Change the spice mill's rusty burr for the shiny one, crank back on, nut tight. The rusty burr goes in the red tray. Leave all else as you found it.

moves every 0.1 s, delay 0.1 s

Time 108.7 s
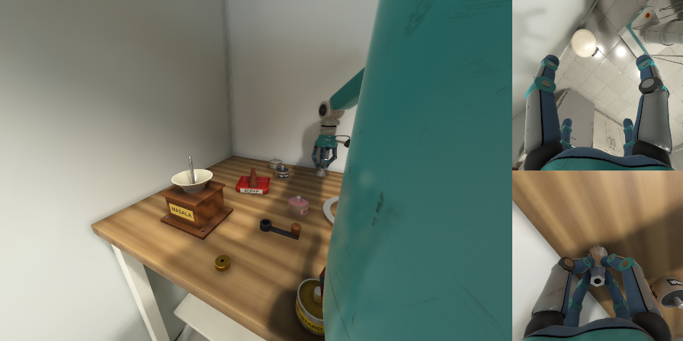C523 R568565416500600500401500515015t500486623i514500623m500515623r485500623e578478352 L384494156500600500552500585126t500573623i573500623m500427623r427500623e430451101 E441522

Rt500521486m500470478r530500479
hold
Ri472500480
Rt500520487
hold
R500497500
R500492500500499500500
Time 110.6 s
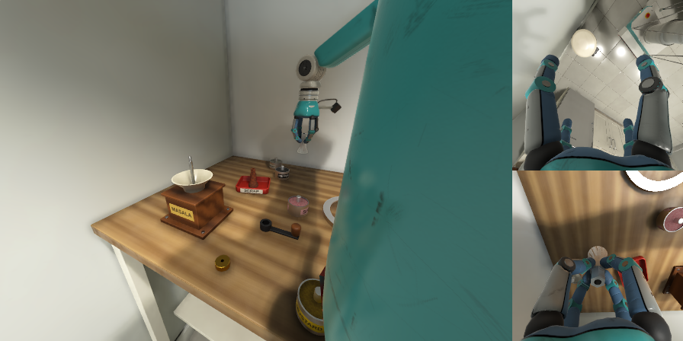C523 R536533395500600501405501470014t500487622i514500622m500514623r486500622e580450345 L384494156500600500552500585126t500573623i573500623m500427623r427500623e430451101 E441522

R455484471499488500500
R455484471500488501500
R455485471500488501500
R455484471500488500500e488523514
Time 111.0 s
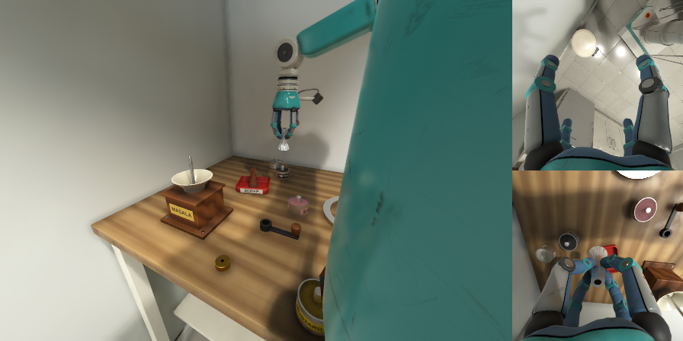C523 R514526381500600500413500451014t500487622i514500622m500514623r486500622e578456348 L384494156500600500552500585126t500573623i573500623m500427623r427500623e430451101 E441522

R456484471499488500500
R455484471499488500500
R455485471500489500500
R455486470500488501500
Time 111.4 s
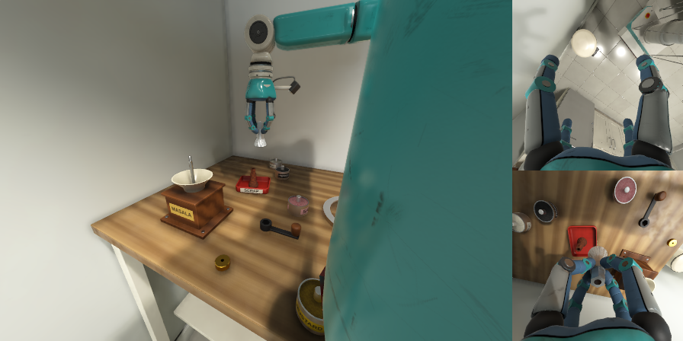C523 R495520369500600500423501436014t500487622i514500622m500514623r486500622e568467356 L384493156500600500552500585126t500573623i573500623m500427623r427500623e430451101 E441522

R455488470500488501500
R455492470500488500500
R455495470500488500500
R456499471499488500500
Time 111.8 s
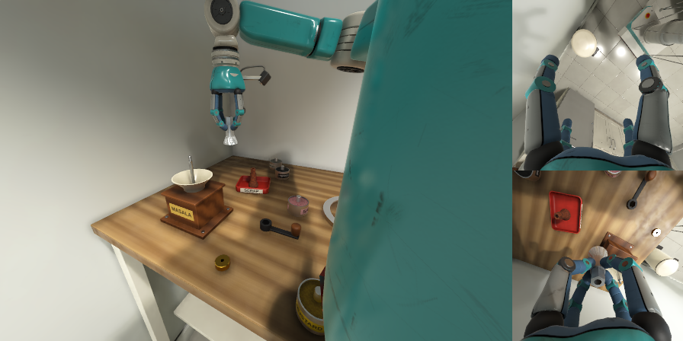C523 R475517356500600500436500423014t500487622i514500622m500514623r486500622e549477360 L384493156500600500552500585126t500573623i573500623m500427623r427500623e430451101 E441522

R460501474499489500500
R467502478500491500500e465501498
R475501483500494501500e475494498 Le500499500
R484500488500496501500e483497498
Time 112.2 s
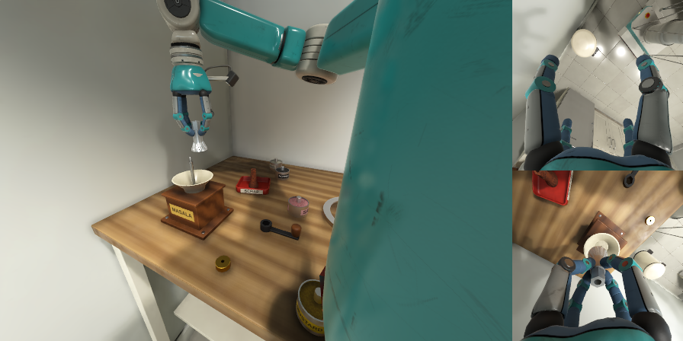C523 R462519348500600500445500417014t500487622i514500622m500514623r486500622e533480360 L384494156500600500552500585126t500573623i573500623m500427623r427500623e430451101 E441522

R491501492500497500500e488502498
Le500500500
hold
hold
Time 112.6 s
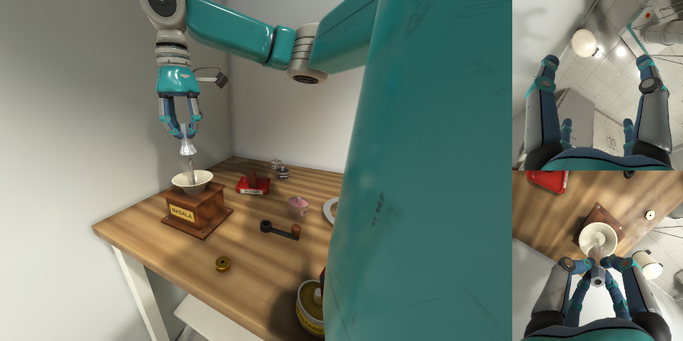C523 R460519346500600500447500415014t500487622i514500622m500514623r486500622e530480359 L384494156500600500552500585126t500573623i573500623m500427623r427500623e430451101 E441522

hold
hold
R500498500
hold
hold
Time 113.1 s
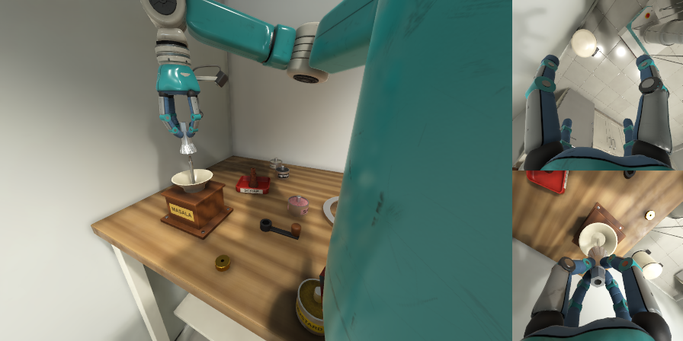C523 R460519346500600500447500415014t500487622i514500622m500514623r486500622e530480359 L384494156500600500552500585126t500573623i573500623m500427623r427500623e430451101 E441522

hold
R501500499500501500500
R501502499500503501500
R502503499500504501500
R502503499500504500500
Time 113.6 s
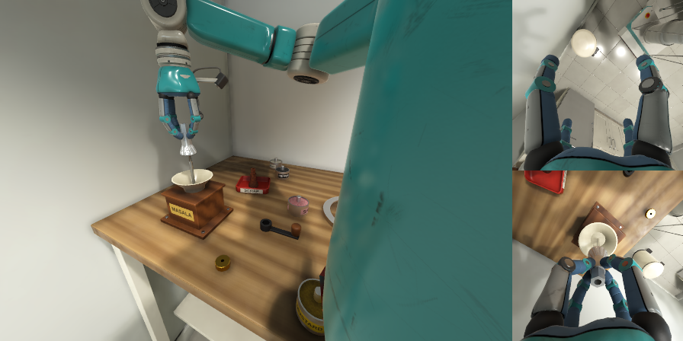C523 R460520346499600500444500417014t500487622i514500622m500514623r486500622e530481359 L384494156500600500552500585126t500573623i573500623m500427623r427500623e430451101 E441522

R501503499
R501504499500501501500
R501504499
R501504500
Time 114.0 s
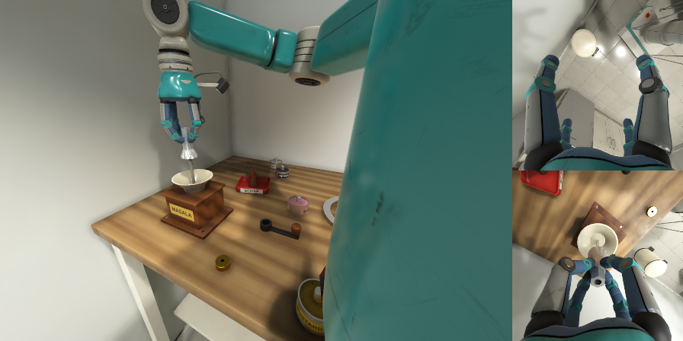C523 R460523346499600500442499418014t500487622i514500622m500514623r486500622e531482360 L384494156500600500552500585126t500573623i573500623m500427623r427500623e430451101 E441522

R500504500
R500504500
R501504499
R501504499
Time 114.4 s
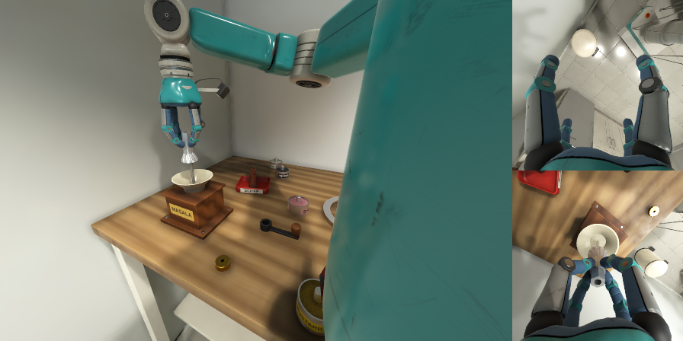C523 R460525346499600500442499418014t500487622i514500622m500514623r486500622e531483359 L384494156500600500552500585126t500573623i573500623m500427623r427500623e430451101 E441522

R501503500
R500503500
R500504500
R501504499
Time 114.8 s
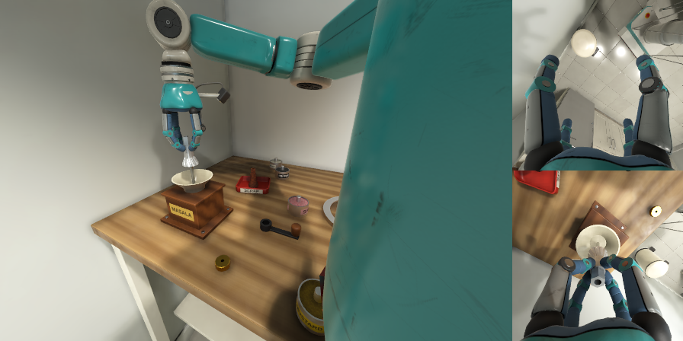C523 R460528346499600500442499418014t500487622i514500622m500514623r486500622e531484359 L384494156500600500552500585126t500573623i573500623m500427623r427500623e430451101 E441522

R501504499
R500503499
R500503500
R501504500
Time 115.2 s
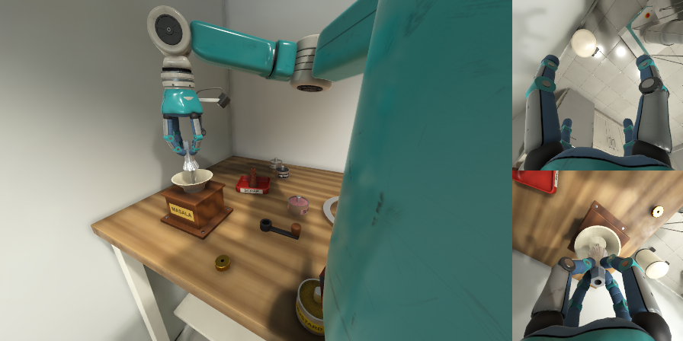C523 R460530346499600500442499418014t500487622i514500622m500514623r486500622e531485359 L384494156500600500552500585126t500573623i573500623m500427623r427500623e430451101 E441522

R501504499
R500504499
R500504500
R501504500
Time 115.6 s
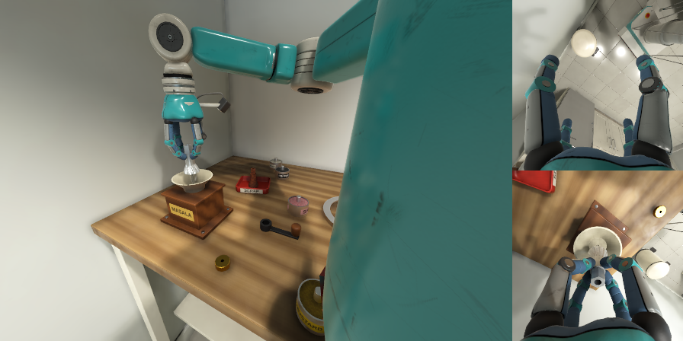C523 R460532346499600500442499418014t500487622i514500622m500514623r486500622e532486359 L384494156500600500552500585126t500573623i573500623m500427623r427500623e430451101 E441522

R501503499
R500504499
R500504500
R500504500
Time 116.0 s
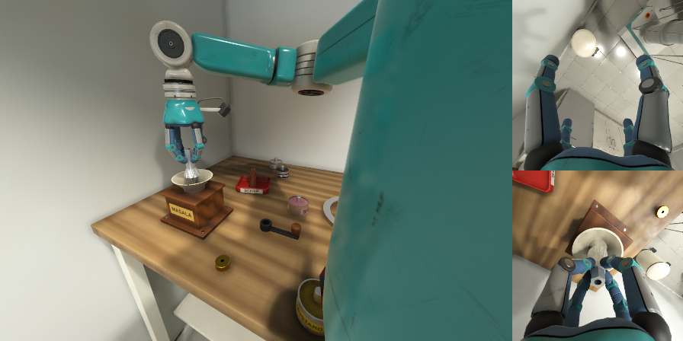C523 R460535346499600500442499418014t500487622i514500622m500514623r486500622e532487359 L384494156500600500552500585126t500573623i573500623m500427623r427500623e430451101 E441522

R500504499
R500504499
R500504499e500499500
R500504499
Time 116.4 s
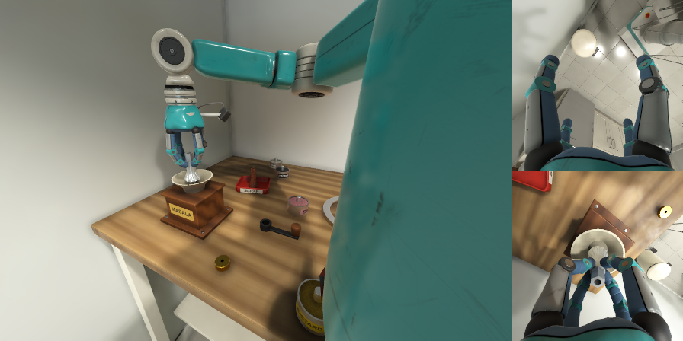C523 R460538346499600500442499418014t500487622i514500622m500514623r486500622e532488359 L384494156500600500552500585126t500573623i573500623m500427623r427500623e430451101 E441522

R500503500
R500504499
R500504499
R500504499
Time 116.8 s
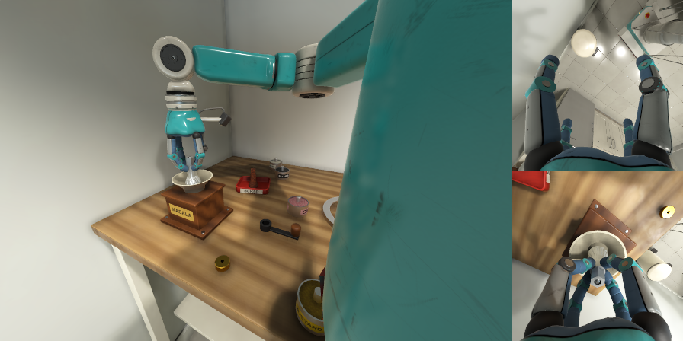C523 R460540346499600500442499418014t500487622i514500622m500514623r486500622e532489359 L384494156500600500552500585126t500573623i573500623m500427623r427500623e430451101 E441522

R500504500
R500504500
R500503499
R500502499
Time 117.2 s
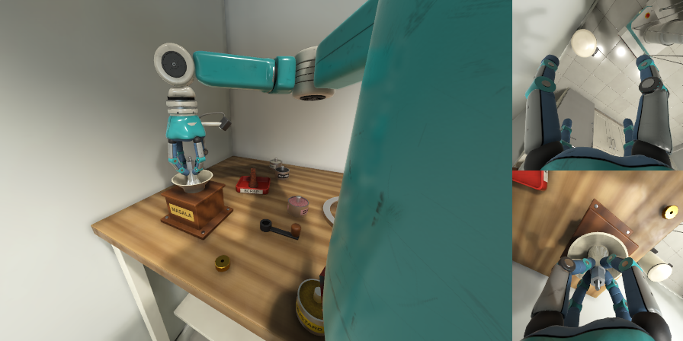C523 R460542346499600500442499418014t500487622i514500622m500514623r486500622e532490359 L384494156500600500552500585126t500573623i573500623m500427623r427500623e430451101 E441522

R500501499
hold
R500498500
hold
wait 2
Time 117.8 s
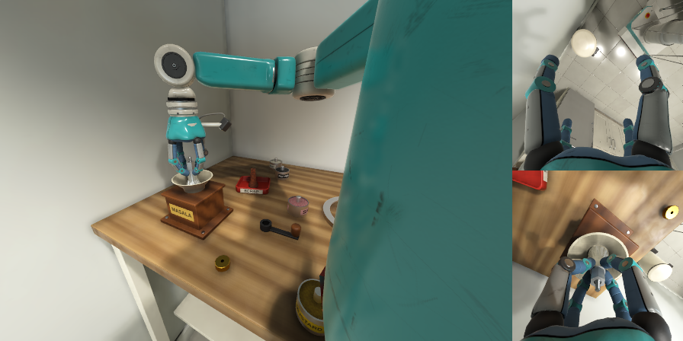C523 R460542346499600500442499418015t500486623i514500622m500515623r486500623e532490359 L384494156500600500552500585126t500573623i573500623m500427623r427500623e430451101 E441522

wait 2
R500499499t500519488i473499481m501472480r527499481
Rt500510495i486500493m500485492r514500493
Rt500499500i500500501m500500501r500500501
Rt500498500i501500500m500501500r499500500
Rt500498500i503500500m500503500r498500500
R501495500500500499500t500497499i503500499m500504499r497500499
R501487500t500492500i509500500m500509500r491500500
R500474499500496500500t500490500i510500500m500509500r490500500
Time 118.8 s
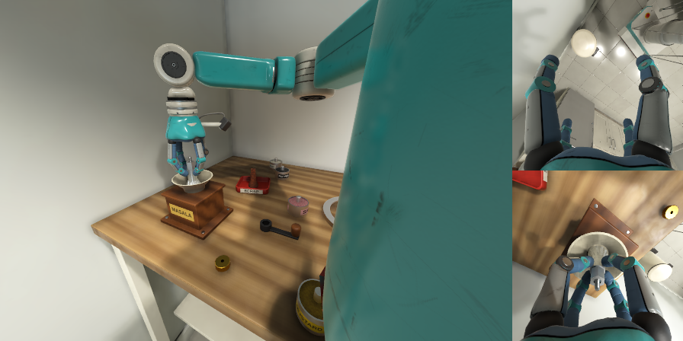C523 R460541346499600500442499418022t500482622i517500623m500518623r483500623e532489359 L384494156500600500552500585126t500573623i573500623m500427623r427500623e430451101 E441522

R502465499500492500500
R508462498500487499500m500504500
R517464496500483499500
R531478491500482500500
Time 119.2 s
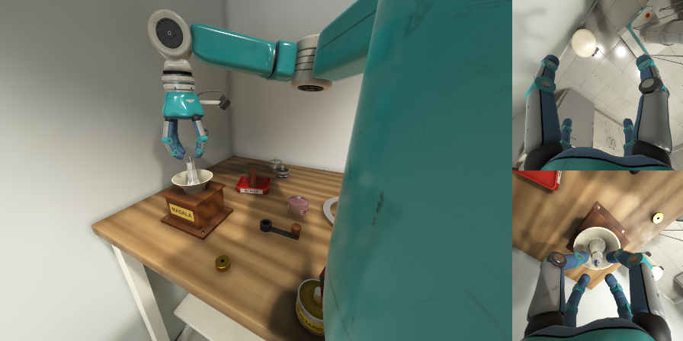C523 R462527345500600500455500411039t500473623i526500623m500526623r474500623e534482360 L384494156500600500552500585126t500573623i573500623m500427623r427500623e430451101 E441522

R544493488500481500500
R547507488500481500500
R543516489500482500500
R537526489500482499500
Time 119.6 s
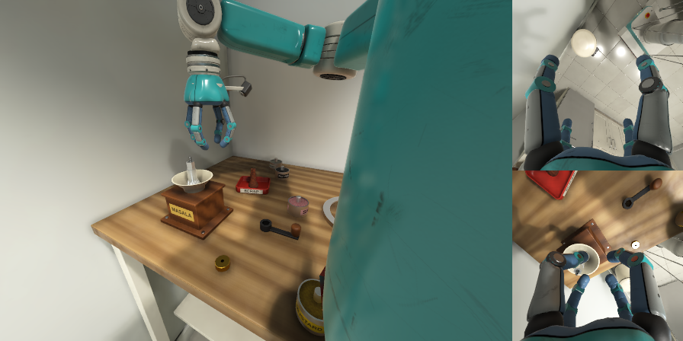C523 R481527340499600500485500401039t500473623i527500623m500526623r473500623e551478360 L384494156500600500552500585126t500573623i573500623m500427623r427500623e430451101 E441522

R533533491500481499500
R531539492500481500500
R530542492500482500500
R527541493500483499500
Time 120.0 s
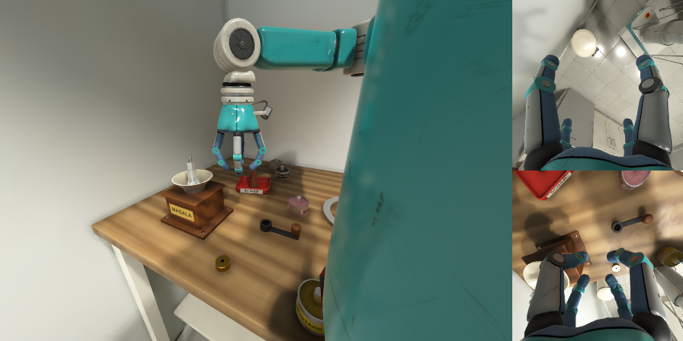C523 R495543336500600500512500401039t500473623i527500623m500526623r473500623e564478358 L384494156500600500552500585126t500573623i573500623m500427623r427500623e430451101 E441522

R524538494500484499500
R519531495500486500500
R516524496500489500500
R511515497500493500500
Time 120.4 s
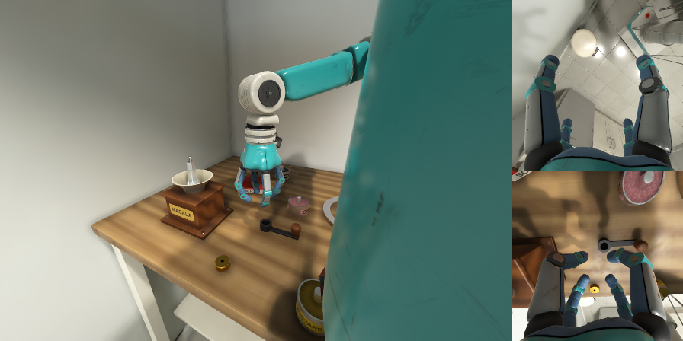C523 R503556334500600500531500405039t500473623i527500623m500526623r473500623e569480356 L384494156500600500552500585126t500573623i573500623m500427623r427500623e430451101 E441522

R506508498500496500500
R502503499
R501501500
hold
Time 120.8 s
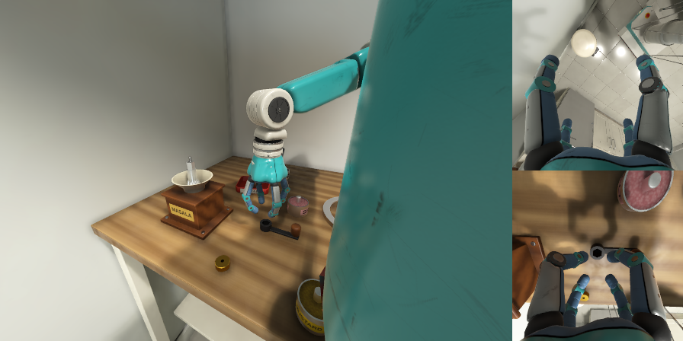C523 R505560334500600500536500407039t500473623i527500623m500526623r473500623e570481356 L384494156500600500552500585126t500573623i573500623m500427623r427500623e430451101 E441522

hold
hold
R501503500500502500500
R501508500500503500500
R500515501500505500500
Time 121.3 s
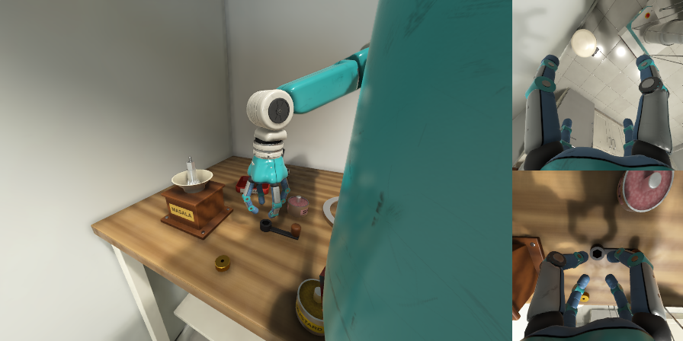C523 R506562334500600500534500406039t500473623i527500623m500526623r473500623e570482356 L384494156500600500552500585126t500573623i573500623m500427623r427500623e430451101 E441522

R500519502500506500500
R500519501
R501517500
R500512500
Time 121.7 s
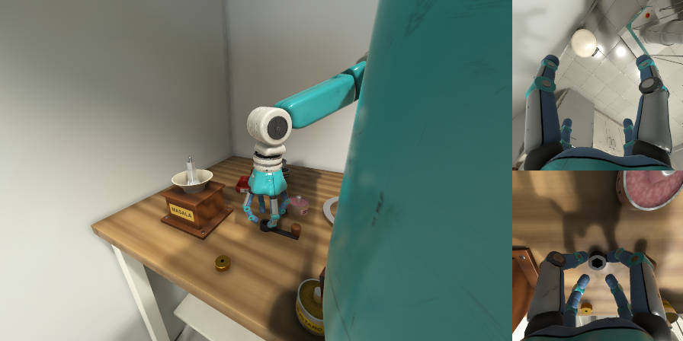C523 R505570334500600500529499404039t500473623i527500623m500526623r473500623e569488356 L384494156500600500552500585126t500573623i573500623m500427623r427500623e430451101 E441522

R500507500
R501503500501501500500
hold
R501499500500500500500
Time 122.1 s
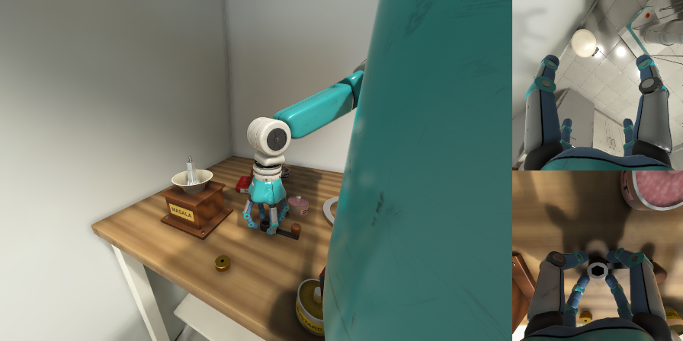C523 R505573334500600500528500404039t500473623i527500623m500526623r473500623e569490356 L384494156500600500552500585126t500573623i573500623m500427623r427500623e430451101 E441522

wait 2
Rt500503500i497500500m500496500r504500500
Rt500504500i496500500m500495500r505500500
Rr505500500
Rt500504500i496500500m500495500r505500500
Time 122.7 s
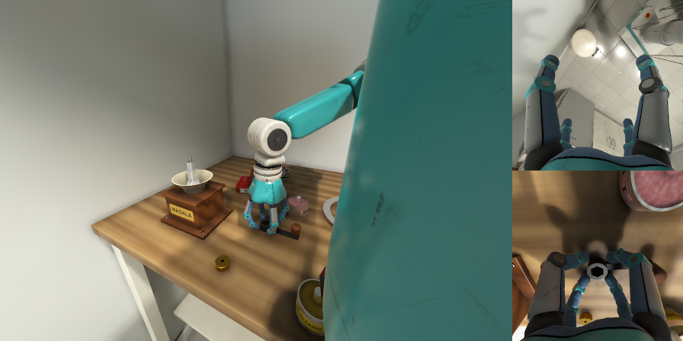C523 R506573334500600500528500404034t500476623i524500623m500523623r476500623e569490356 L384494156500600500552500585126t500573623i573500623m500427623r427500623e430451101 E441522

Rt500504500i496500500m500495500r505500500
Rt500504500i496500500m500495500r505500500
Rt500504500i496500500m500495500r505500500
Rt500504500i496500500m500495500r506500500
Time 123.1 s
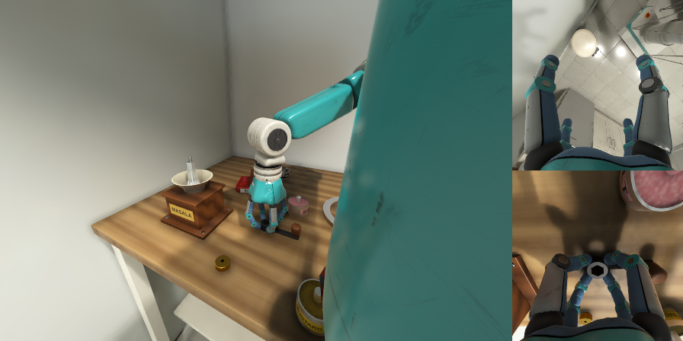C523 R506573334500600500528500404024t500480623i520500623m500518623r481500624e569490356 L384494156500600500552500585126t500573623i573500623m500427623r427500623e430451101 E441522

Rt500499500i499500500m500499499r502500499
Rt500509496i487500494m500486493r514500493
Rt500518490i475500485m500474483r526500483
Rt500524485i467500477m500467476r533500476
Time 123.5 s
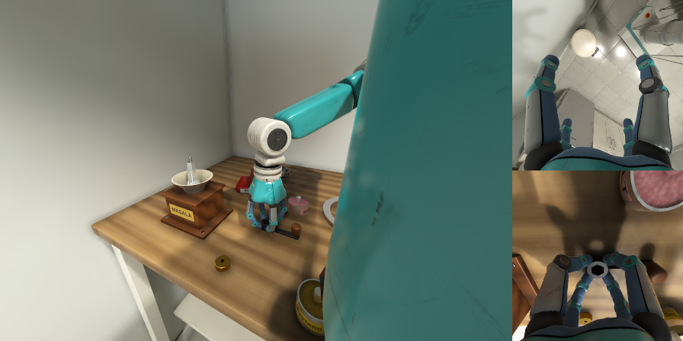C523 R506573334500600500528500404021t500482623i518500623m500516623r484500623e569490356 L384494156500600500552500585126t500573623i573500623m500427623r427500623e430451101 E441522

Ri469500478m500468477
Rm500469478
Rt500522487r531500478
Ri470500479
hold
R500498499
R500493499
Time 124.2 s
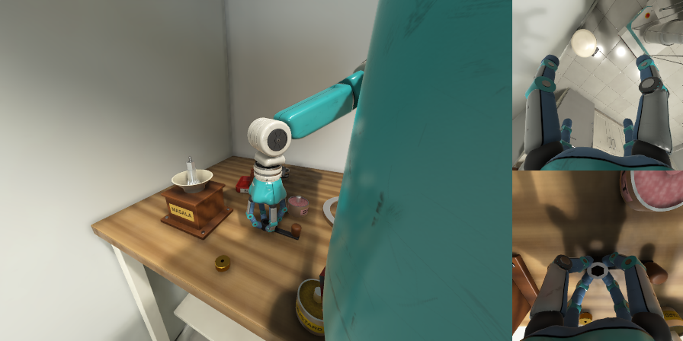C523 R506573334500600500528500404020t500483622i518500622m500516622r484500622e569490356 L384494156500600500552500585126t500573623i573500623m500427623r427500623e430451101 E441522

R500487500
R500476500
R500465500500499500500
R499455500
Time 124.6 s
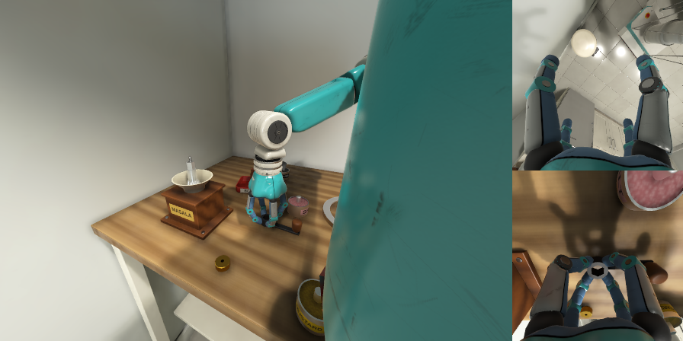C523 R505563334500600500529500404020t500483622i518500622m500516622r484500622e569483356 L384494156500600500552500585126t500573623i573500623m500427623r427500623e430451101 E441522

R496450500500499500500
R488450502500498500500
R480452505
R472456507499498500500
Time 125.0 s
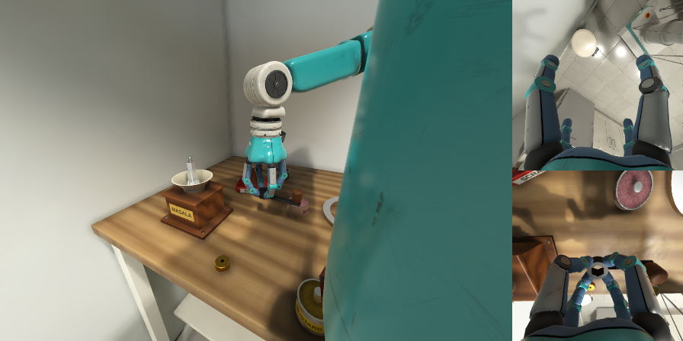C523 R500542336500600501531501405020t500483622i518500622m500516622r484500622e568473356 L384494156500600500552500585126t500573623i573500623m500427623r427500623e430451101 E441522

R466461508
R461466509500499500500e465509509
R458471510500499500500
R455479511500498500500
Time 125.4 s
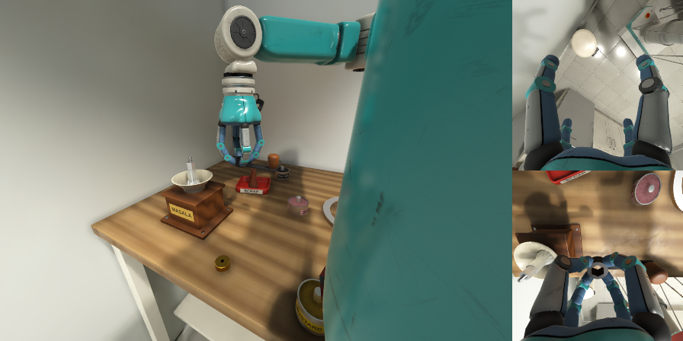C523 R487529339500600500533500406020t500483622i518500622m500516622r484500622e554477360 L384494156500600500552500585126t500573623i573500623m500427623r427500623e430451101 E441522

R454485511
R457492510500499500500
R462497509500499500500
R471502507
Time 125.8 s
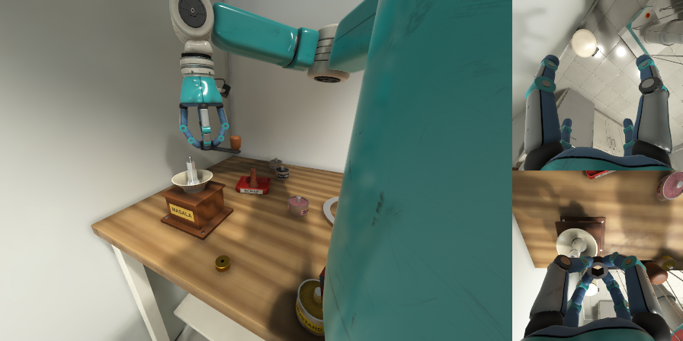C523 R467524344501600499535499406020t500483622i518500622m500516622r484500622e535482360 L384494156500600500552500585126t500573623i573500623m500427623r427500623e430451101 E441522

R480505505501499501500
R490507503
R497506501
R500504500
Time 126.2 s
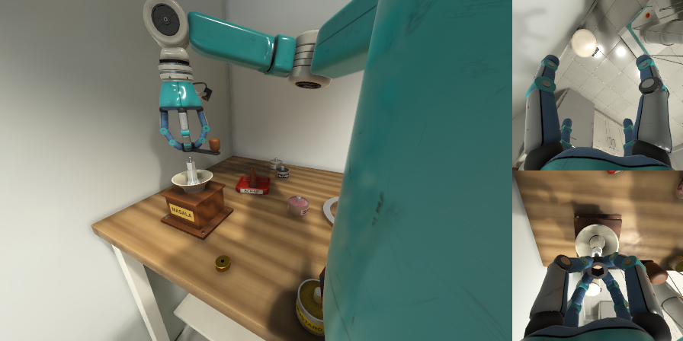C523 R460527346500600500536500407020t500483622i518500622m500516622r484500622e530484359 L384494156500600500552500585126t500573623i573500623m500427623r427500623e430451101 E441522

hold
hold
hold
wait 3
R501501500
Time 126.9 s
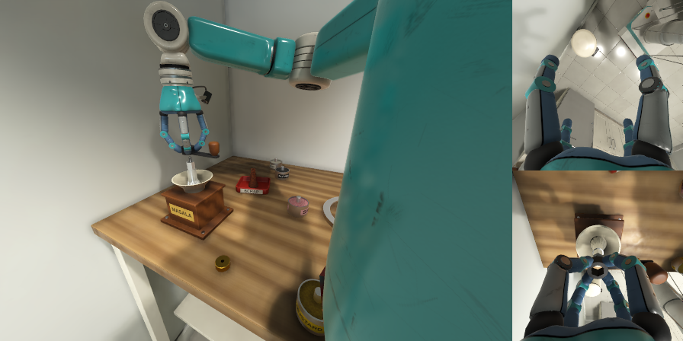C523 R460528346500600500536500407020t500483622i518500622m500516622r484500622e530484359 L384494156500600500552500585126t500573623i573500623m500427623r427500623e430451101 E441522

R501503500500500499500
R501504499
R501504499
R501505500500501499500
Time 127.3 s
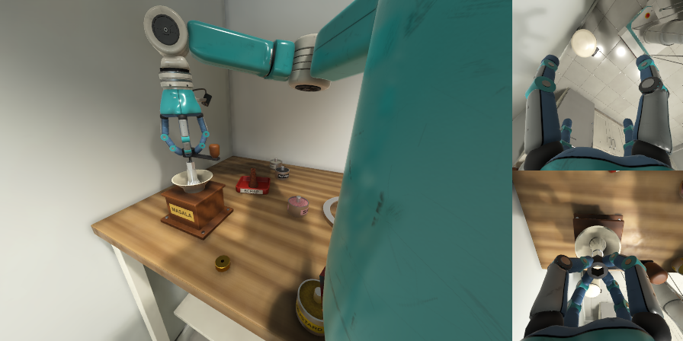C523 R460530346501600500536500407020t500483622i518500622m500516622r484500622e530485359 L384494156500600500552500585126t500573623i573500623m500427623r427500623e430451101 E441522

R501505500
R501504500
R501504499
R500503499500498500500
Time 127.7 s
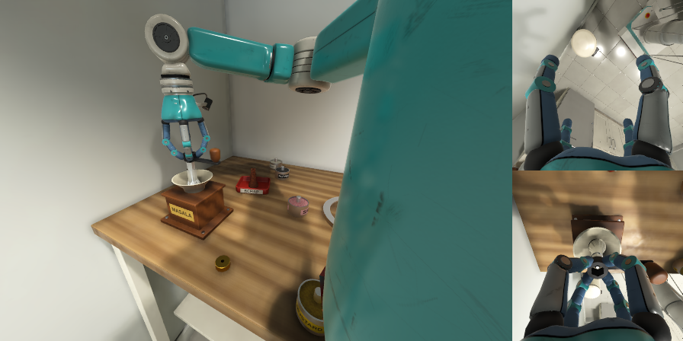C523 R460533346502600500535500406020t500483622i518500622m500516622r484500622e530486359 L384494156500600500552500585126t500573623i573500623m500427623r427500623e430451101 E441522

R500502499500497500500
R501500499500501500500
R502500500500505500500
R501500501500501500500
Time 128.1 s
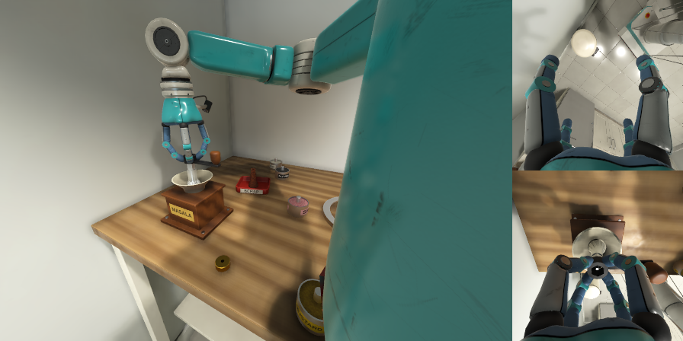C523 R460533346502600500534500406020t500483622i518500622m500516622r484500622e530487359 L384494156500600500552500585126t500573623i573500623m500427623r427500623e430451101 E441522

R500500501500496500500
R500500500500499500500
R499501500500504500500
R500500499500502500500
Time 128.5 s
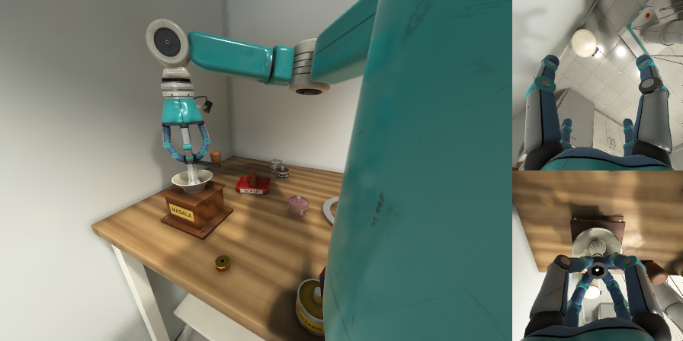C523 R460534346502600500534500406020t500483622i518500622m500516622r484500622e530487359 L384494156500600500552500585126t500573623i573500623m500427623r427500623e430451101 E441522

R501500499500499500500
R501501499500498500500
R501503500
R501504500
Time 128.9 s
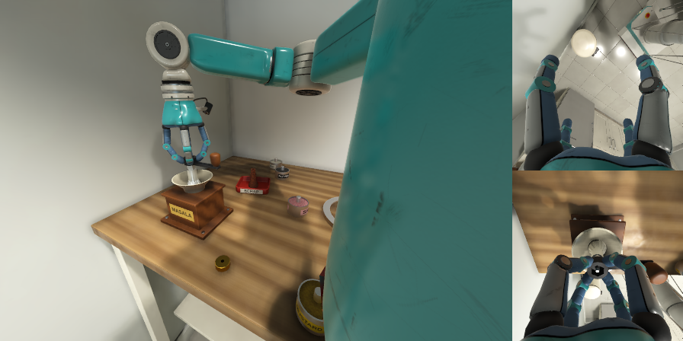C523 R460535346502600500535500406020t500483622i518500622m500516622r484500622e530487359 L384494156500600500552500585126t500573623i573500623m500427623r427500623e430451101 E441522

R501504500
R501503500
R500503499
R500504499
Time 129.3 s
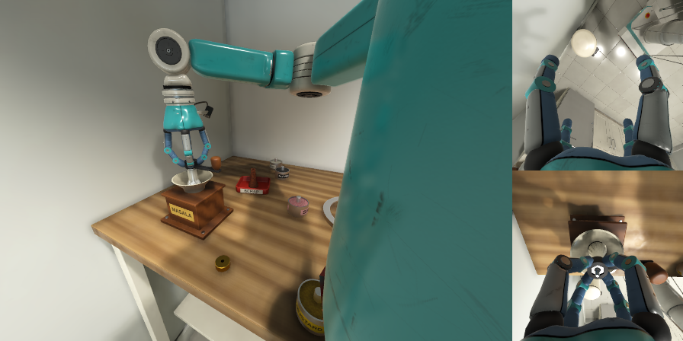C523 R460537346502600500535500406020t500483622i518500622m500516622r484500622e530488359 L384494156500600500552500585126t500573623i573500623m500427623r427500623e430451101 E441522

R501504500
R501501500
hold
hold
R500499500
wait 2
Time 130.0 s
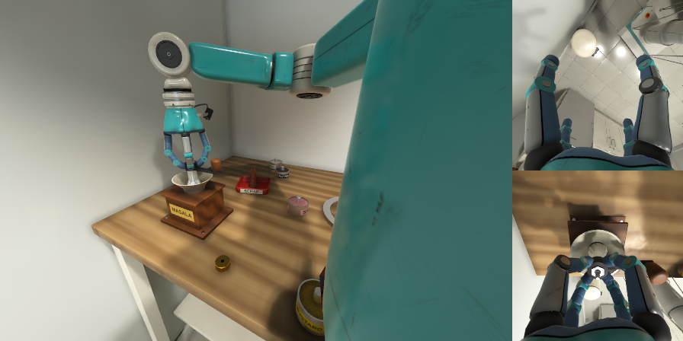C523 R460538346502600500535500406020t500483622i518500622m500516622r484500622e530489359 L384494156500600500552500585126t500573623i573500623m500427623r427500623e430451101 E441522

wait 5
Rt500521487i471500480m501471480r530500480
R501500499t500511494i484500492m500484492r516500492
R501501499t500499500i500500501m500499500r501500500
Rt500498500i501500500m500501500r499500500
Rt500498500i502500500m500503500r497500500
R501496500t500497500i503500500m500504500r497500500
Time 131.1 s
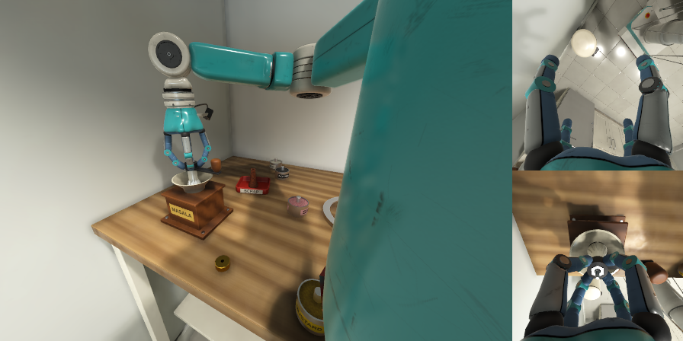C523 R460538346502600500535500406024t500480622i520500623m500518623r482500623e530489359 L384494156500600500552500585126t500573623i573500623m500427623r427500623e430451101 E441522

R501487500t500494500i506500500m500508500r492500500
R500473499500498501500t500494500i506500500
R502465496500495501500t500497500i504500500
R511470482500491501500
